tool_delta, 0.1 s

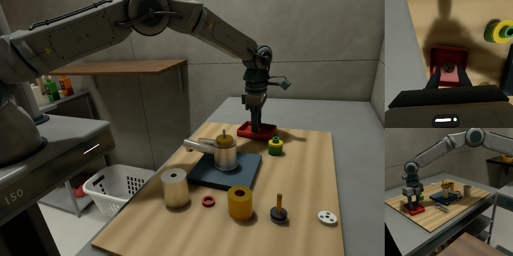R 182 345 759, 0 100 1, -42 0 -91, 41. Base. Camera 392, -4 40 91, 100 10 0

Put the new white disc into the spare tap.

R502505464500500500500 B500500500
